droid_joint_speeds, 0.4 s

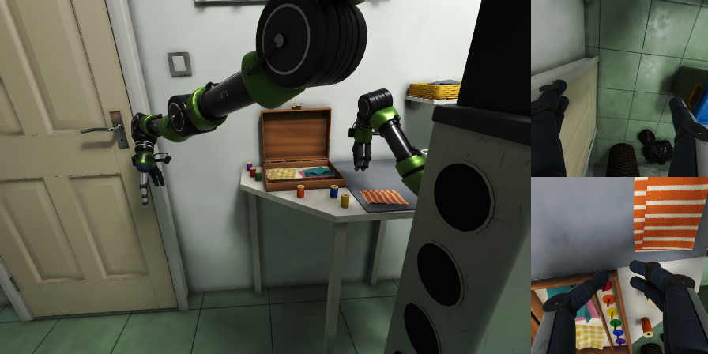R joints -24 14 122 -19 -98 -160, 518 -66 879, 3 0 -100, -100 9 -3, 26, tips 0 -22 145, 12 21 147, -12 21 147. L joints 42 64 21 -28 -115 -47, 529 682 818, 0 0 -100, -100 0 0, 126, tips 0 75 145, 12 -74 147, -12 -74 147. Torso joints 494. Base. Camera -313 316 1200, 92 -5 -39, -7 -100 -4

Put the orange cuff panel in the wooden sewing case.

[-0.01, -0.40, 0.40, -0.06, -0.07, 0.08, 0.79, 0.000, 0.000, 0.000, 0.000, 0.000, 0.000, 0.000, 0.000, 0.000, 0.00, 0.00, 0.00, 0.00, 0.00, 0.00, 0.00, 0.000, 0.000, 0.000, 0.000, 0.000, 0.000, 0.000, 0.000, 0.000, 0.000, 0.000, 0.000, 0.000]
